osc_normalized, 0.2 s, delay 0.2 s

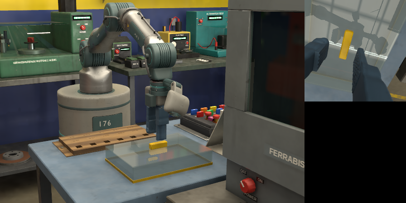R 760 -82 93, -1 0 -100, 100 -1 -1, 46. Base. Camera 1811 -702 499, -85 48 -24, 49 87 0

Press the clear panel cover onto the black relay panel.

[-0.034, 0.013, -0.043, 0.004, 0.002, -0.008, 0.23, 0.000, 0.000, 0.000]
